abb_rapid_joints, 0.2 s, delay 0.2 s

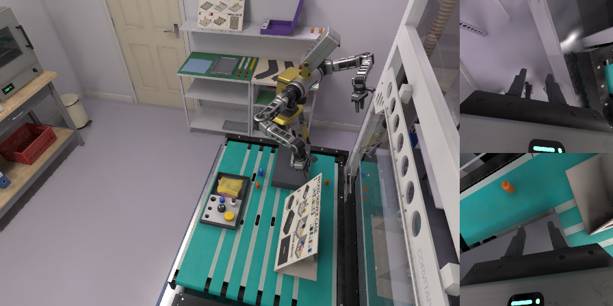R joints 80 92 -74 83 -82 77 -23, 408 -565 99, 33 10 -94, 24 -97 -2, 45. L joints 111 27 -92 107 -84 90 70, 427 60 181, 26 0 -97, -17 -98 -5, 40. Torso joints 411. Base. Camera 808 -1619 1370, -47 52 -71, 76 64 -4
T_ROB_R: MoveAbsJ [79.8,91.9,-74.4,82.9,-81.7,77.4,-23.3], vmax, fine, tool0;
T_ROB_R: g_MoveTo 45.0;
T_ROB_L: MoveAbsJ [111.4,27.0,-91.5,107.1,-84.4,89.9,69.9], vmax, fine, tool0;
T_ROB_L: g_MoveTo 39.7;
Set_torso [411.4];
Set_base [0.0,0.0,0.0];

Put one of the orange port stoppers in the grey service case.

T_ROB_R: MoveAbsJ [79.3,80.8,-72.8,82.3,-85.2,74.4,-18.0], vmax, fine, tool0;
Set_base [-0.2,0.0,0.0];
